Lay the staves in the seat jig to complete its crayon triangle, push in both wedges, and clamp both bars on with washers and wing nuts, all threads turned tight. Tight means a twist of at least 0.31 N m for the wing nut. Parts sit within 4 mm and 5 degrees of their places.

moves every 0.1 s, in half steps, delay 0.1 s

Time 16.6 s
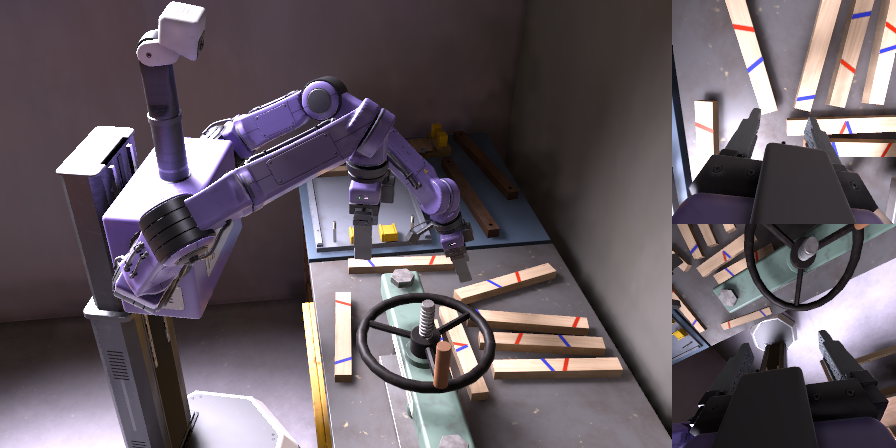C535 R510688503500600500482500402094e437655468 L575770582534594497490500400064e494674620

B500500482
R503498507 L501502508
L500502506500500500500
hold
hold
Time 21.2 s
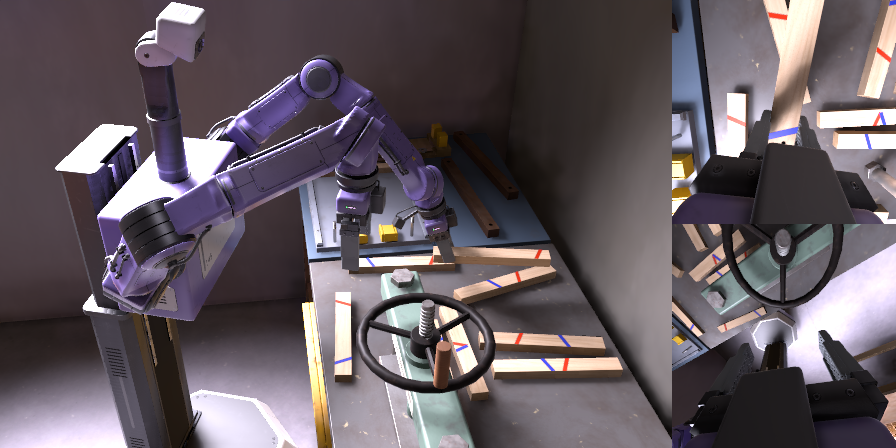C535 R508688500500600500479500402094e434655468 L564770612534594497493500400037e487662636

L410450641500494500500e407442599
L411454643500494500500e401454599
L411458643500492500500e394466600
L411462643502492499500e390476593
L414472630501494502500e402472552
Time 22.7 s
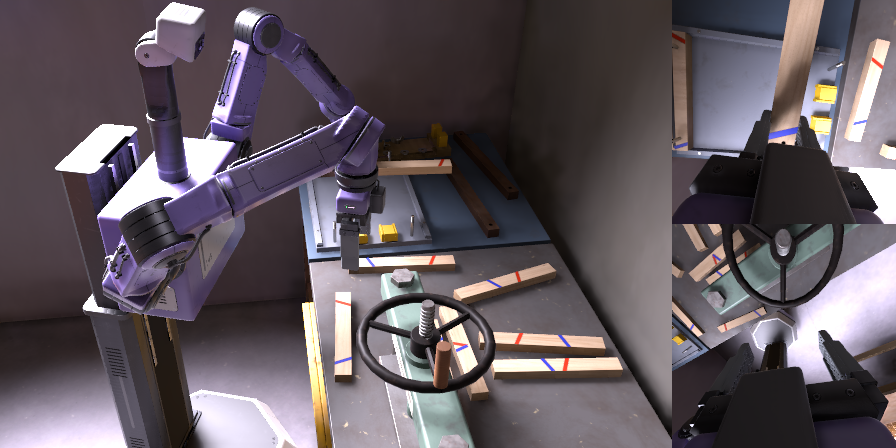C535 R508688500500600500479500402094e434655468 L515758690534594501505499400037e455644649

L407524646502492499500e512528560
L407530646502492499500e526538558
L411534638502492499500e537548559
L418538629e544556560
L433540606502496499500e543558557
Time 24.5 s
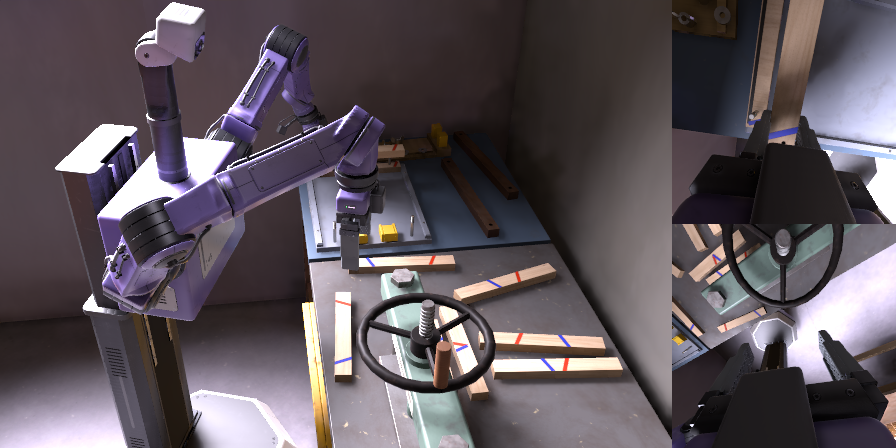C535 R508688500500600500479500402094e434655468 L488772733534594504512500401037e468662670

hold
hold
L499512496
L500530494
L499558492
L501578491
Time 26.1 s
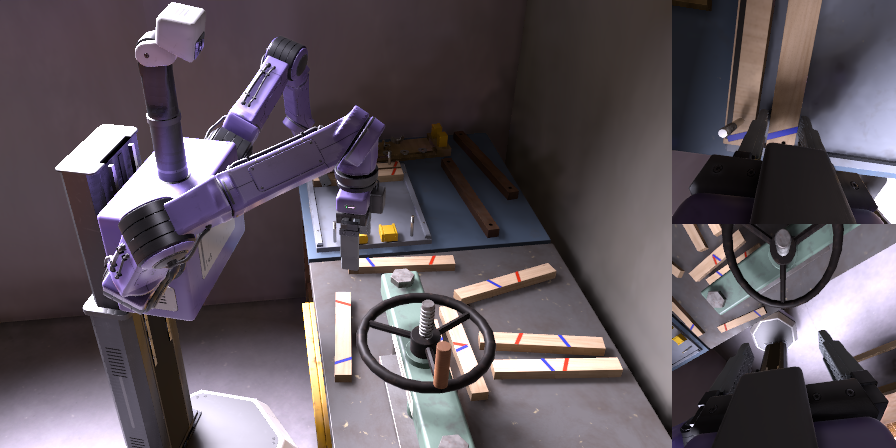C535 R508688500500600500479500402094e434655468 L488793731535594504512500401045e467673681

L508498499503500501500
L520496501507500502500
L537494503511500502500
L555492505518500502500
L570488506520500503500
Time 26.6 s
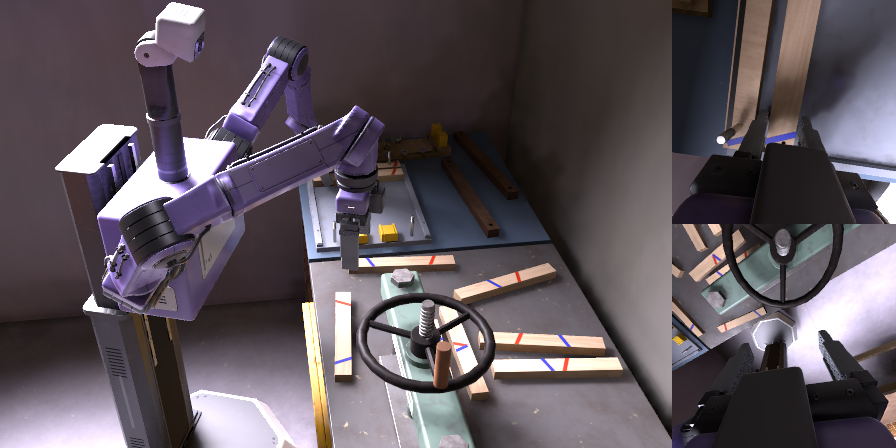C535 R508688500500600500479500402094e434655468 L492793732534594507512504401045e469673679

L579486506523500504500
L582486508525500503500
L582486508524500502500
L576488508524500502500
L566488510520500501500
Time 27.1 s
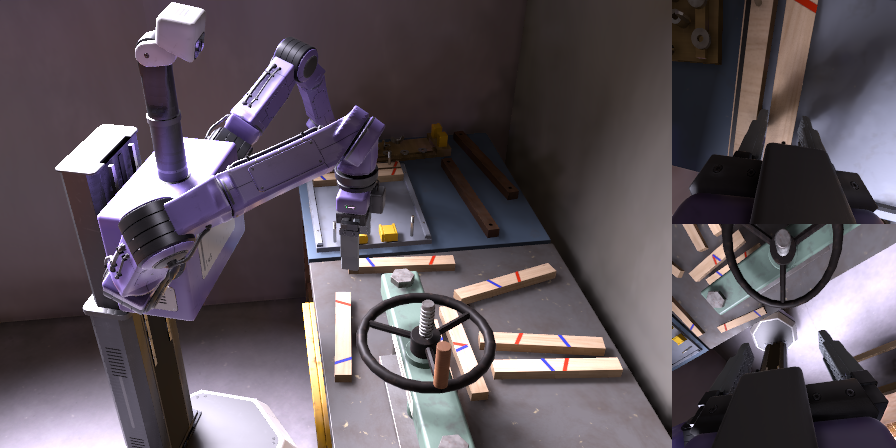C535 R508688500500600500479500402094e434655468 L507790733532592522512520403045e475672673

L548492514515500501500
L529494519509500501500
L512496525e516514496
L502498529e513516500
L498498529e508514504
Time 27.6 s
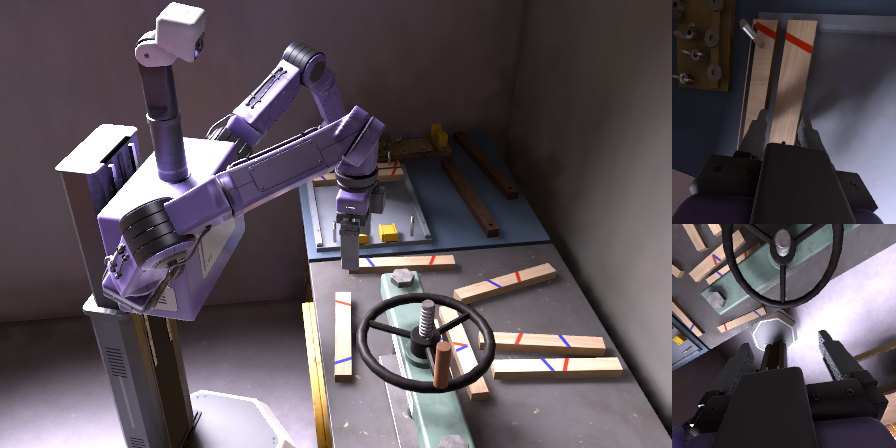C535 R508688500500600500479500402094e434655468 L515789736531590530511528405045e479674671

L498500522e504512505
Le501506504
L498500507
hold
hold
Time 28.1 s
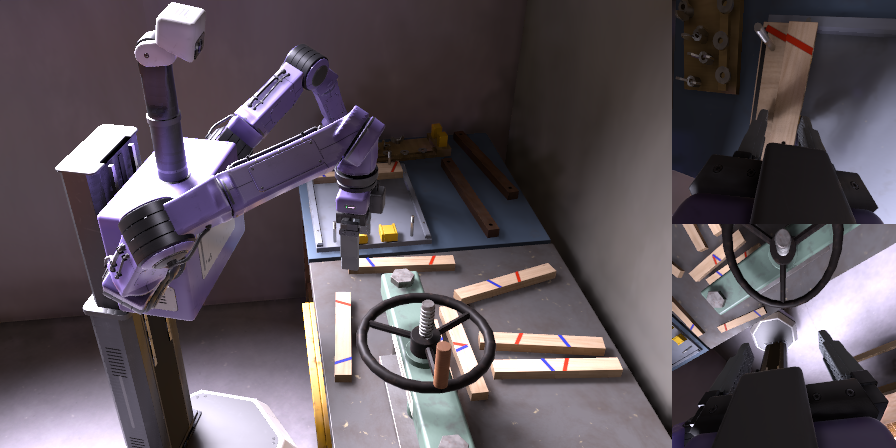C535 R508688500500600500479500402094e434655468 L515789740531590530511527405045e480676672

hold
L498496501
L500492500
L500480496
L500464494502502499500
L500444487502506499500
L499428481500512500500
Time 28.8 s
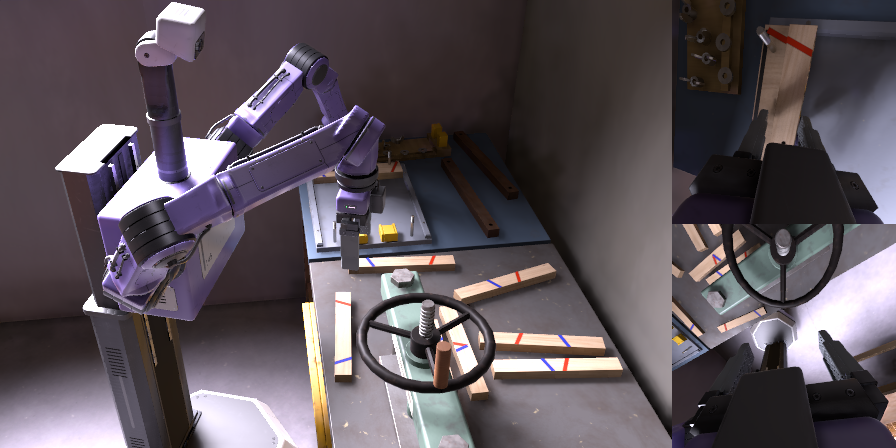C535 R508688500500600500479500402094e434655468 L515786739531590530511528405045e479672670

L499418462499528503500e487444454
L499416441498548505500
L496424410496572506500
L494438382496590508500
L490454360497604510500e448438464
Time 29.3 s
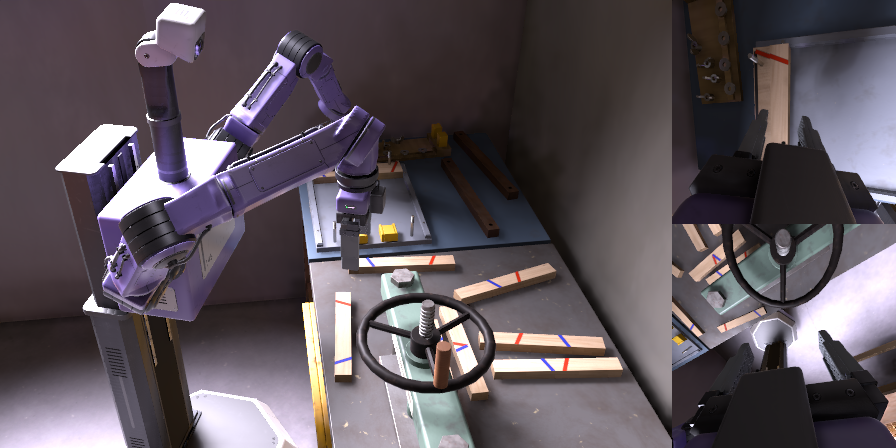C535 R508688500500600500479500402094e434655468 L515770729536591520483527405045e473659661

L489468346498614511519e461448459
L487476340498618511500e481460445
L486480339500620511500e490466440
L482482340502620510500e489468438
L482482340504620509500e486470439
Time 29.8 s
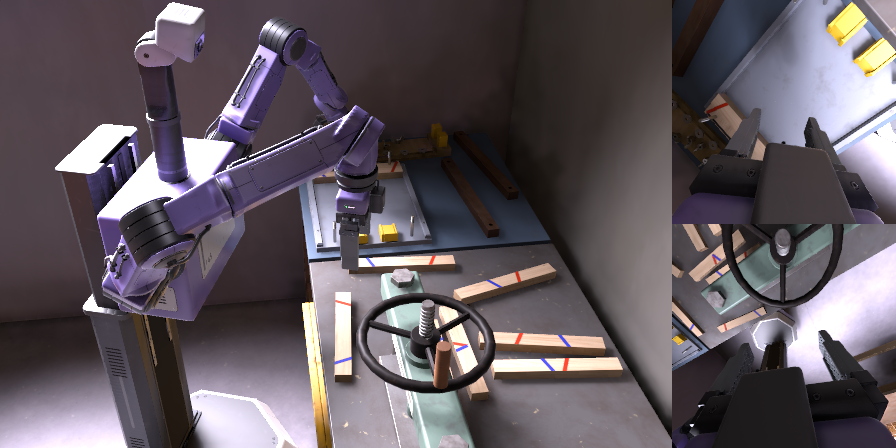C535 R508688500500600500479500402094e434655468 L513764702535594494425524438064e468652653

L481484342505620509500e485472437
L480484345505620509500e484474434
L478486346507620508500e482476430
L479488348509620507500e473478435
L480490350510620505500e470478438
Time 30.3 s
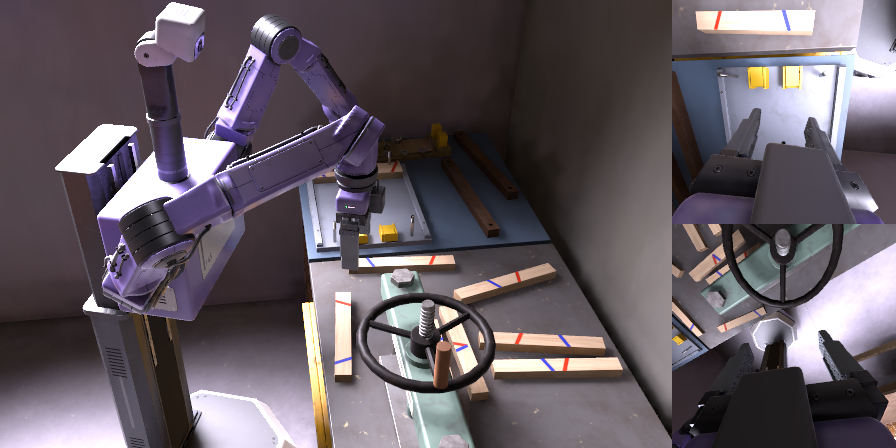C535 R508688500500600500479500402094e434655468 L509760668513596476404518523064e464645637

L480490351510620503500e469482439
L480490351508620499500e468484437
L483492353508620499500e465486453
L483494353509620496500e463486480
L486496354509620495500e468490506
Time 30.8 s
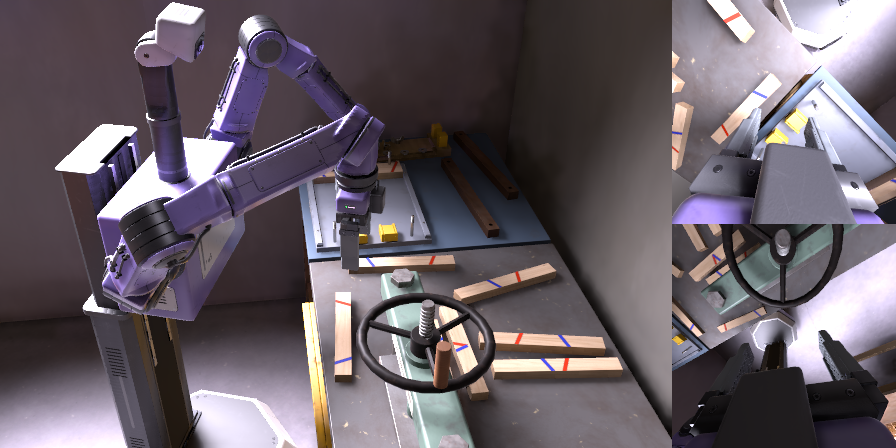C535 R508688500500600500479500402094e434655468 L506758638493598482452513587064e457642626

L488496355506620493500e479492519
L487496353505620492500e497498525
L491496352503620490500e514504525
L492496349500620489500e529510525
L492498349498620488500e547518523
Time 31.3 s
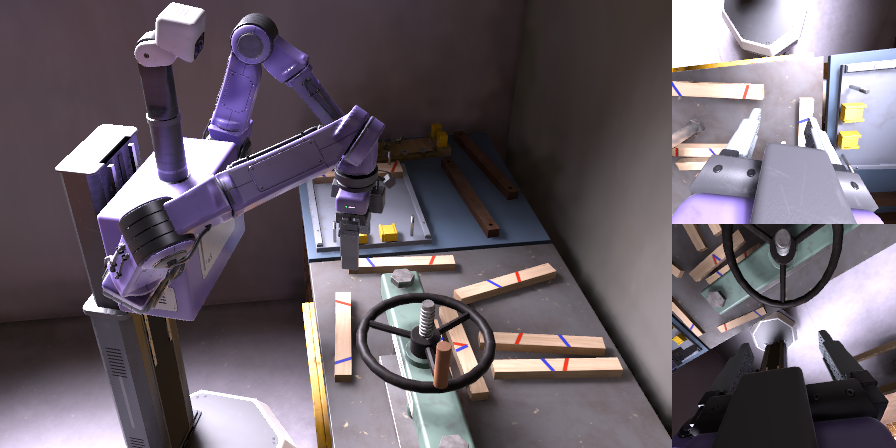C535 R508688500500600500479500402094e434655468 L503758609488599496532507595064e456641629

L492500349498618488500e565528520
L494504348496618489500e585540517
L494512348494616489500e603554513
L494526359492606490500e613570505
L494542376491592493500e614580496
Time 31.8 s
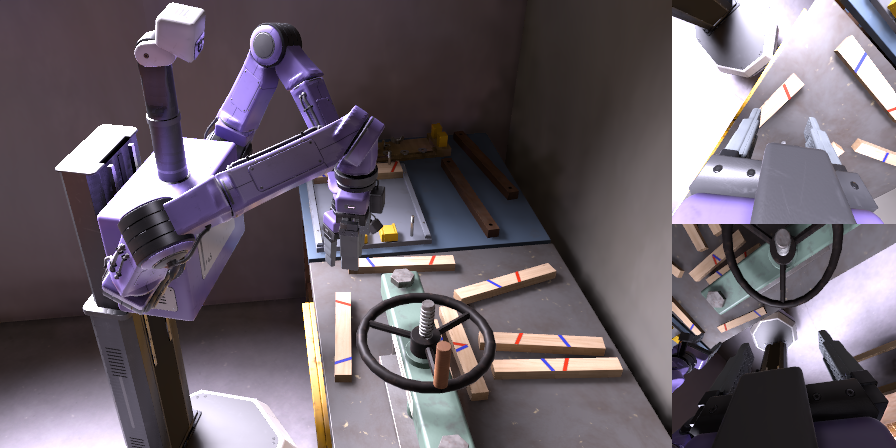C535 R508688500500600500479500402094e434655468 L502759580495600504591503541064e473649630

L496554405492570495500e598578487
L498558432492548496500e577570484
L498550460495528498500e553554488
L499538479e535540497
L499524492e523528504
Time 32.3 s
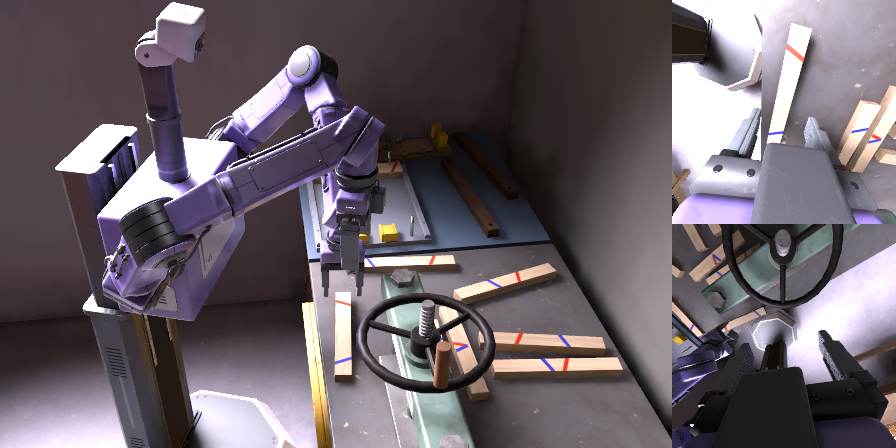C535 R508688500500600500479500402094e434655468 L501768565499600501600501502064e486661628

L501514497e516520509
hold
hold
hold
hold
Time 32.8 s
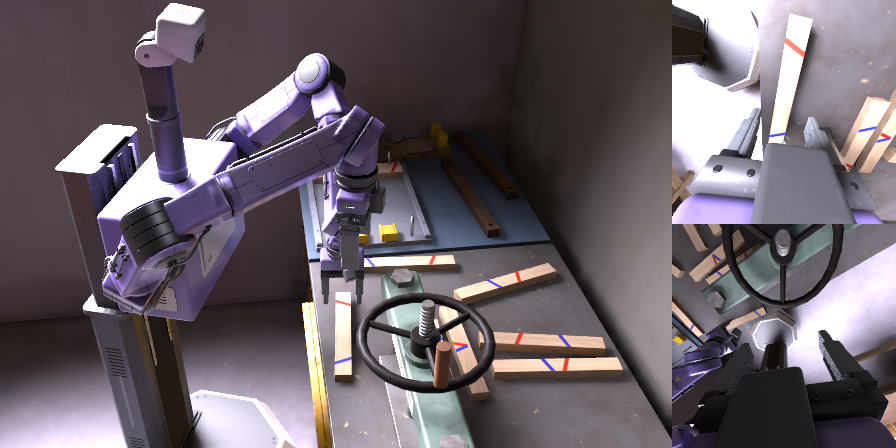C535 R508688500500600500479500402094e434655468 L501772564500600500600500500064e490665629

hold
hold
L498502501
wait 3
L500514500e512516504
L500530500e526532505
L501560497e542558503
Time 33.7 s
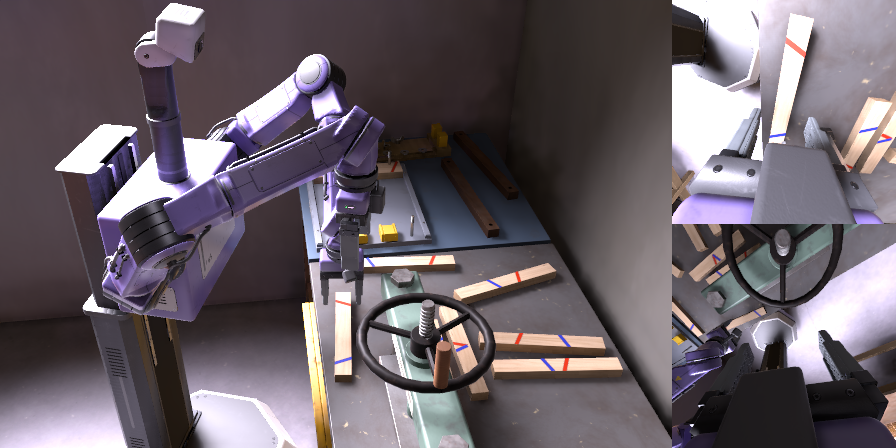C535 R508688500500600500479500402094e434655468 L501774564499600501600501500064e491667629

L503584497e546568491
L500604496497500499500
L500608496
L499596496
L499576498
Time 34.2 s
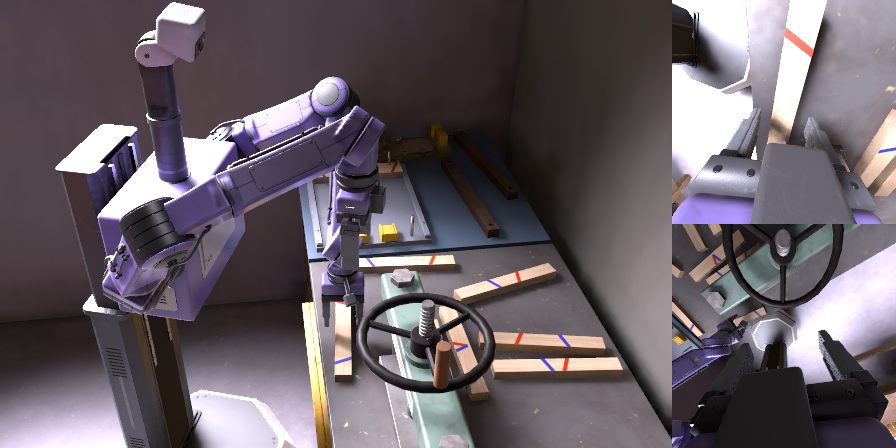C535 R508688500500600500479500402094e434655468 L501793563500600500600500500064e499680624

L500550500
L500530500
hold
L500506500
hold
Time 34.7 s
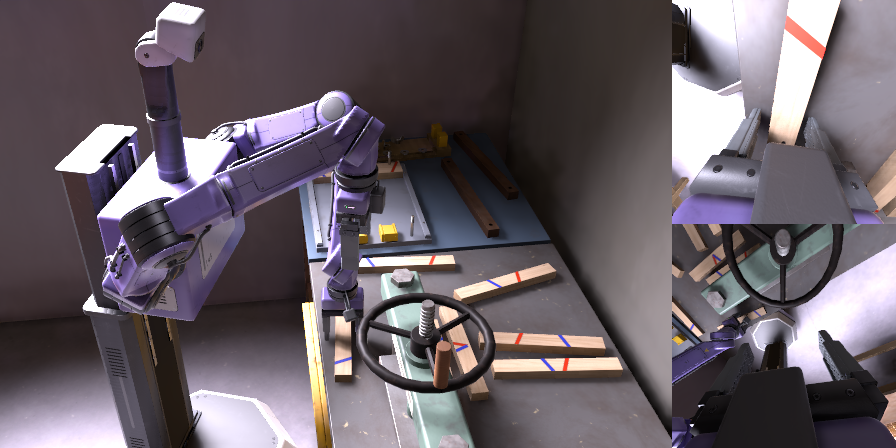C535 R508688500500600500479500402094e434655468 L501799563500600500600500500064e501683621

L500500500500500500460
L500500500500500500460
L500500500500500500460
L500500500500500500490
L500500500500500500490
L500500500500500500490
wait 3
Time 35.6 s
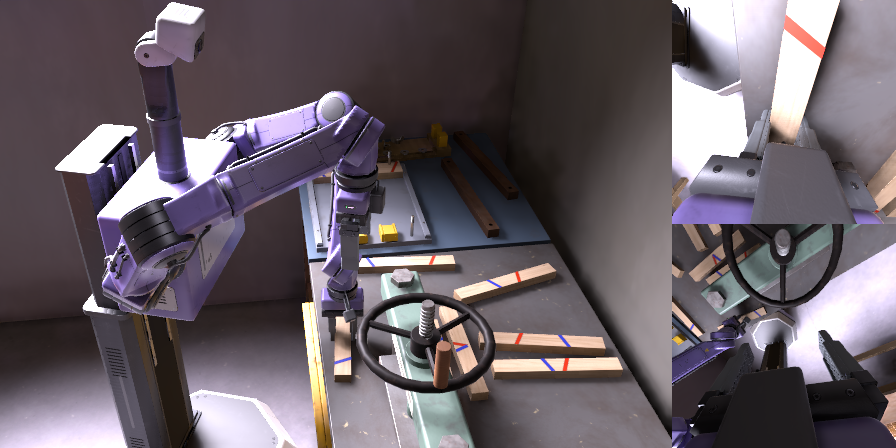C535 R508688500500600500479500402094e434655468 L501800563500600500600500500037e501683621

hold
L500496500
L500490500
L500476500
L500458500
L500438500
L498418501
L498404501
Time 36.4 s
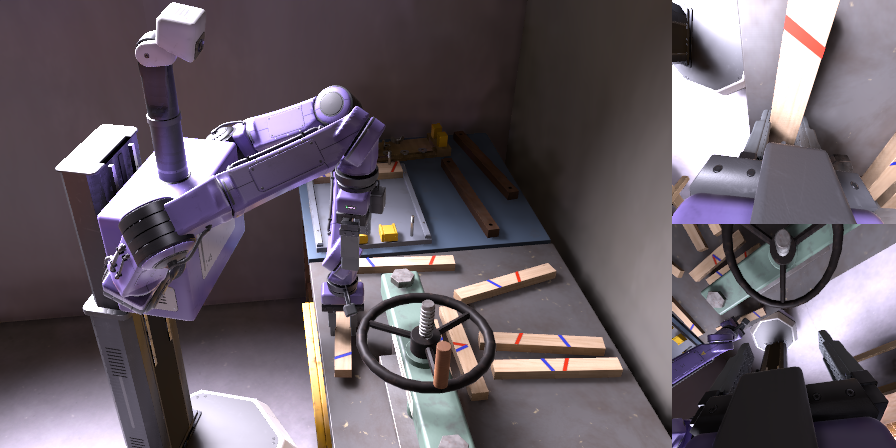C535 R508688500500600500479500402094e434655468 L501794563500600500600500500037e499680623

L500394500
L500390500e474460550
L500388500e481474558
L501388502e481478556
L503386503500498500500
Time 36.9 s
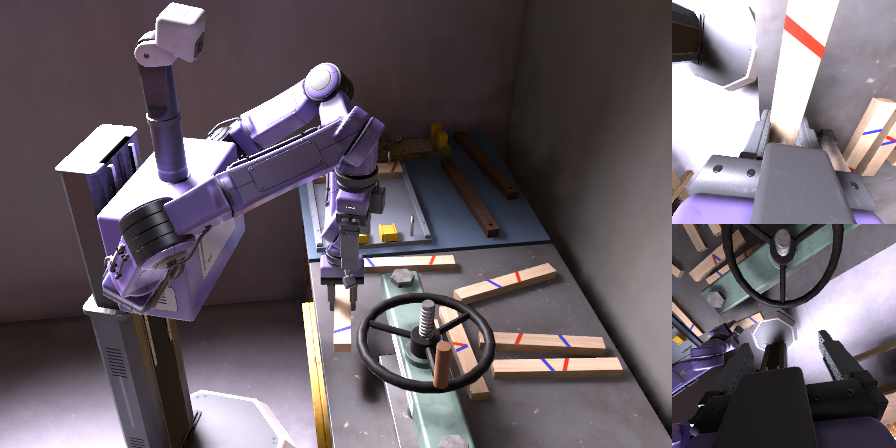C535 R508688500500600500479500402094e434655468 L501774563500600499600500500037e494671632

L503388503e472472540
L503386501500496500500e477480541
L503388503e477482536
L504388505500494500500e473476530
L507388506501492502500
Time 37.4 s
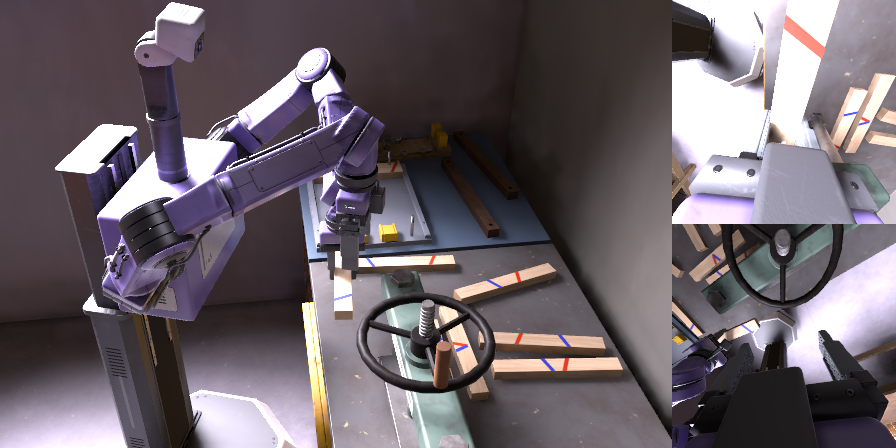C535 R508688500500600500479500402094e434655468 L502751564500600499600500502037e489666642

L507386508500490500500
L509386507500488500500
L511388511500486500500
L515384516500482500500
L521380522500476500500e471482515
